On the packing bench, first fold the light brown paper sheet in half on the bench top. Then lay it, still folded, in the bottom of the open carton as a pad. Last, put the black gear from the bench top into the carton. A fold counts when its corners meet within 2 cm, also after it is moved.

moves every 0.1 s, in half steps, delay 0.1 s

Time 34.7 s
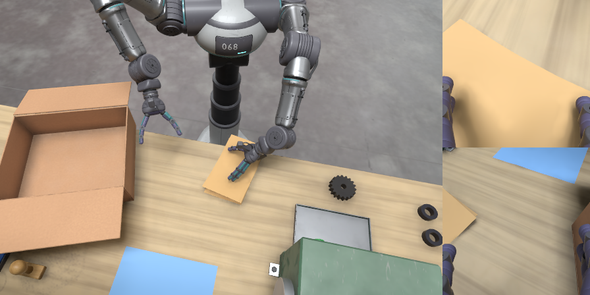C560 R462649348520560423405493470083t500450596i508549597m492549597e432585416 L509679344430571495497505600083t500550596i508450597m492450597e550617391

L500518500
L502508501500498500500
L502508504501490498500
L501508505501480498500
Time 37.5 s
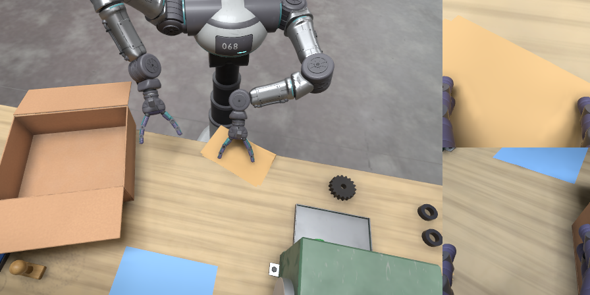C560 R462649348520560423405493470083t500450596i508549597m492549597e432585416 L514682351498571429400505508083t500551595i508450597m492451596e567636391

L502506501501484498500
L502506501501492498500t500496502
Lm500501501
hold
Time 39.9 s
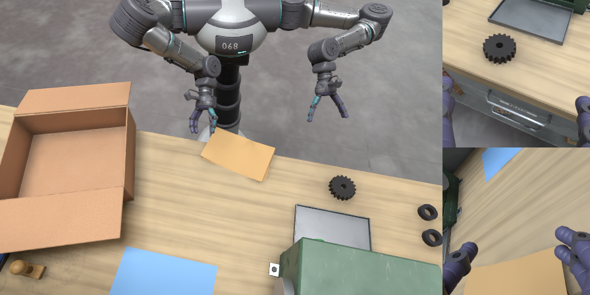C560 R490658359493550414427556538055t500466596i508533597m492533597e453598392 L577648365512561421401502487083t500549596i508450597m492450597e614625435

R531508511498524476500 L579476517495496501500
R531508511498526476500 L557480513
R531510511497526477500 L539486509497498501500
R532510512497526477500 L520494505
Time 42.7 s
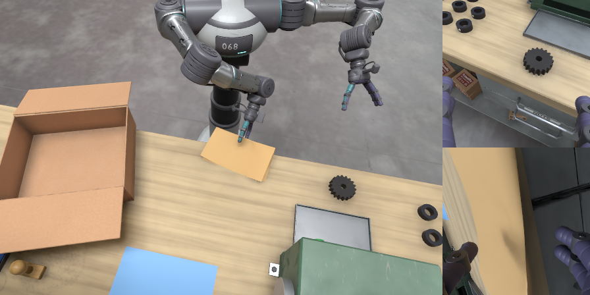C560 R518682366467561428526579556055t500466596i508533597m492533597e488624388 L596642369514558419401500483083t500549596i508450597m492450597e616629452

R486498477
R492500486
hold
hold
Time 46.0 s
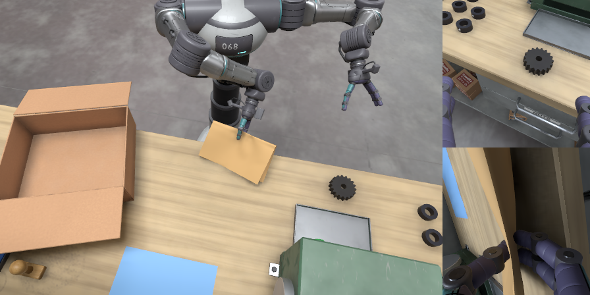C560 R515670361467561428526579556000t500494595i508504596m492504596e482615387 L596642369514558419401500483083t500549596i508450597m492450597e616629452

hold
Rt500500501i500500501
Rm500499500
hold
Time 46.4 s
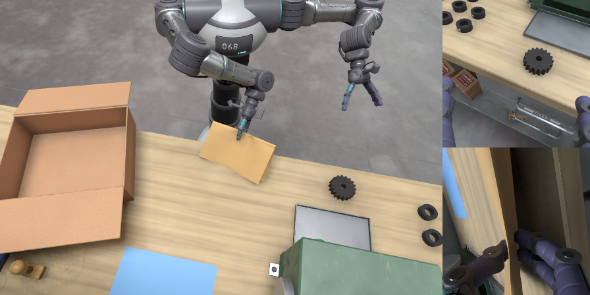C560 R515670361467561428526579556000t500493596i508504597m492504597e482615387 L596642369514558419401500483083t500549596i508450597m492450597e616629452

Ri500499500
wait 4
R500486500
R499468502502498501500
R499444502503496499500
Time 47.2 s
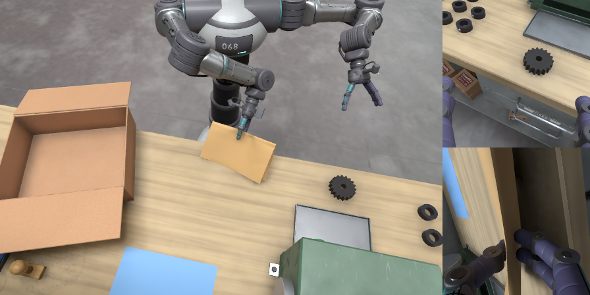C560 R515667361467562428525579556000t500493596i508504597m492504597e481613387 L596642369514558419401500483083t500549596i508450597m492450597e616629452

R500426500501494498500
R498416499501494498500
R497412501503494499500
R490410497502492501500
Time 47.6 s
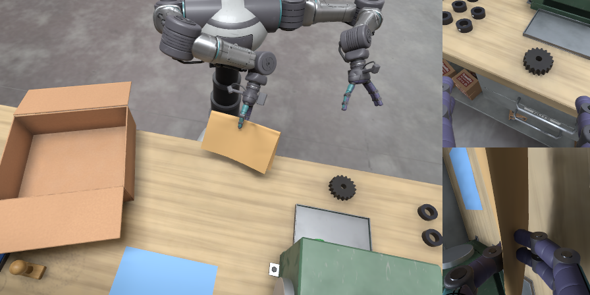C560 R515650361471563428524578559000t500493596i508504597m492504597e475603389 L596642369514558419401500483083t500549596i508450597m492450597e616629452

R481410493502492501500
R462418486503490499500
R442430477504490498500
R422450470501490498500
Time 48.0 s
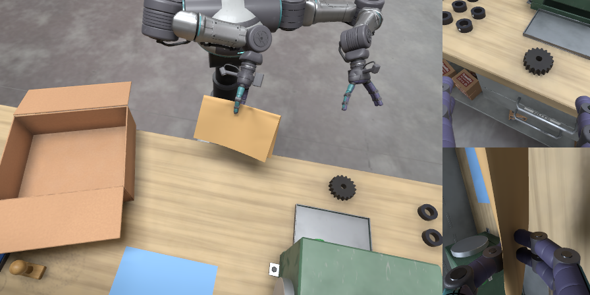C560 R507632358477565427520576562000t500493596i508504597m492504597e463595393 L596642369514558419401500483083t500549596i508450597m492450597e616629452

R409470464501490498500
R403484460503490499500
R400492461503492499500
R400496464502492501500
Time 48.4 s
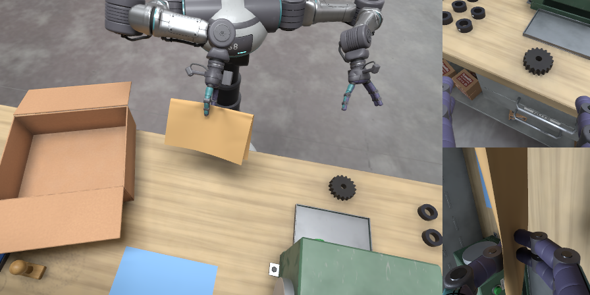C560 R487628350482566427516575564000t500493596i508504597m492504597e441597397 L596642369514558419401500483083t500549596i508450597m492450597e616629452

R400498468502490501500
R398498472503490499500
R397498473503490499500
R399498477503490499500
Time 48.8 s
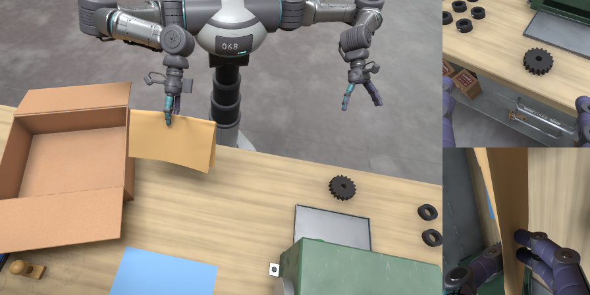C560 R466628344488567427511574566000t500493596i508504597m492504597e424603405 L596642369514558419401500483083t500549596i508450597m492450597e616629452

R400500480503490502500
R399500482503490502500
R399502486503490499500
R401502490503490499500
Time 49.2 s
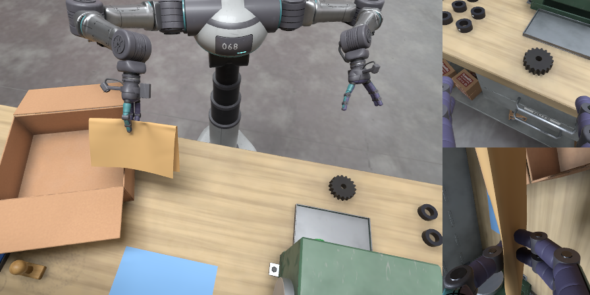C560 R447628340493569428507572569000t500493596i508504597m492504597e416609411 L596642369514558419401500483083t500549596i508450597m492450597e616629452

R401502490503488499500
R402502493503488502500
R401502494503488502500
R401502494504488500500
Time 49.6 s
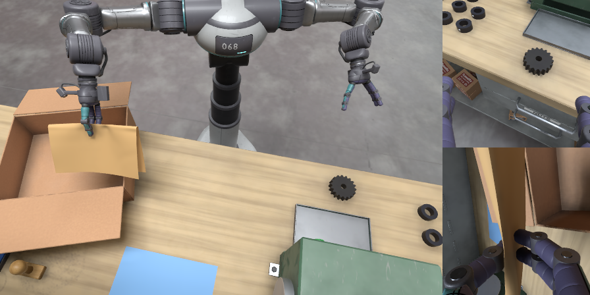C560 R426629338499571429501571571000t500493596i508504597m492504597e410615418 L596642369514558419401500483083t500549596i508450597m492450597e616629452

R401504494503490499500
R405510495502490501500
R413520494502490501500
R430538496502490501500
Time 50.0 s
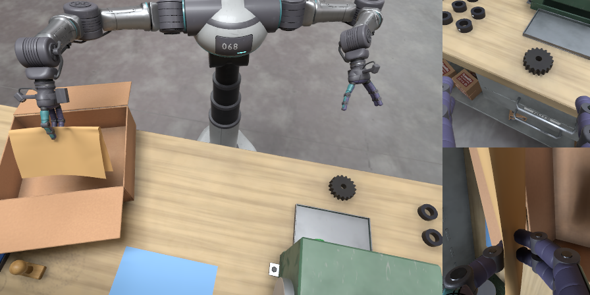C560 R403631337505572431495569572000t500493596i508504597m492504597e410617419 L596642369514558419401500483083t500549596i508450597m492450597e616629452

R450556498502494501500
R470566499
R489570498502498501500
R498572499
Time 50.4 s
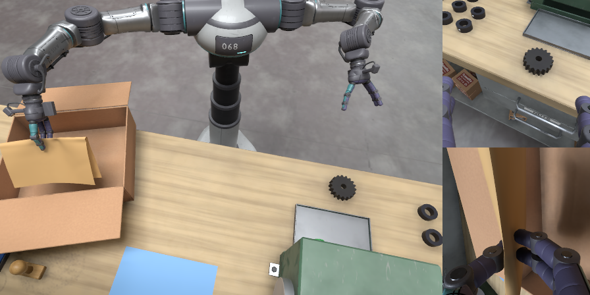C560 R396644336507573432493568573000t500493596i508504597m492504597e409621418 L596642369514558419401500483083t500549596i508450597m492450597e616629452

R500570500
R501568503
R500566504
R499560509
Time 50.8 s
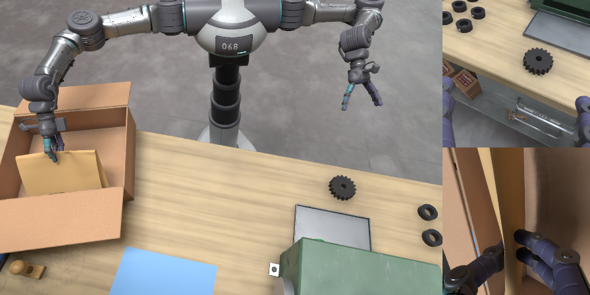C560 R396659337507573432492568573000t500493596i508504597m492504597e408625419 L596642369514558419401500483083t500549596i508450597m492450597e616629452

R497554512
R498548515
R500544516
R500536516
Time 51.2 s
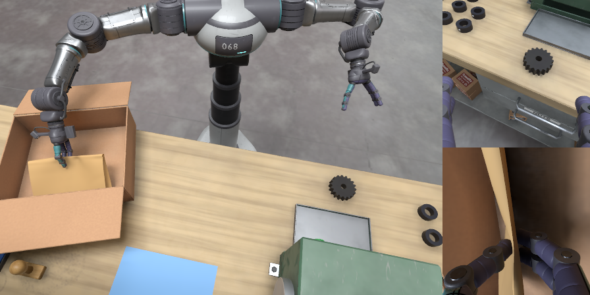C560 R396670340507573432492568573000t500493596i508504597m492504597e407628421 L596642369514558419401500483083t500549596i508450597m492450597e616629452

R499528513
R499516506
R499506502
hold
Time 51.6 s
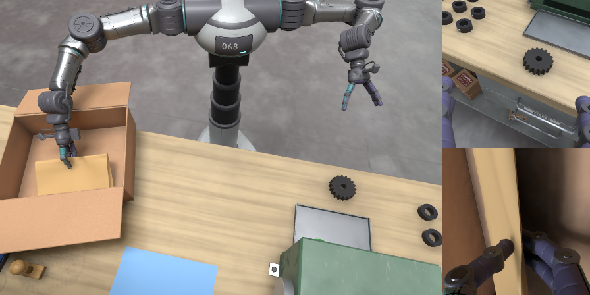C560 R395674341507573432492568573000t500493596i508504597m492504597e407629422 L596642369514558419401500483083t500549596i508450597m492450597e616629452

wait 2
Rt500491503i500510503m500510503
Rt500472504i500530504m500530504
Rt500462500i500540500m500541500
Rt500467497i500535497m500535497
